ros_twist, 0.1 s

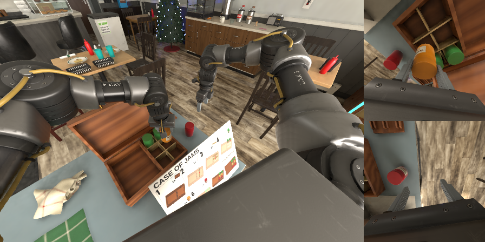R 569 -388 181, 0 0 -100, 49 -87 0, 79. L 497 -120 177, 19 -10 -98, 47 88 0, 56. Base. Head -26 49. Camera 122 -34 673, 59 -29 -75, -43 -90 0

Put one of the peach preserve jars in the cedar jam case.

right_twist: {linear: {x: 0.000, y: 0.000, z: 0.000}, angular: {x: 0.00, y: 0.00, z: 0.00}}
right_gripper: {position: 0.079}
left_twist: {linear: {x: -0.001, y: -0.006, z: -0.079}, angular: {x: 0.00, y: 0.00, z: 0.00}}
left_gripper: {position: 0.046}
cmd_vel: {linear: {x: 0.000, y: 0.000}, angular: {z: 0.00}}
head: {pan: 0.00, tilt: 0.00}
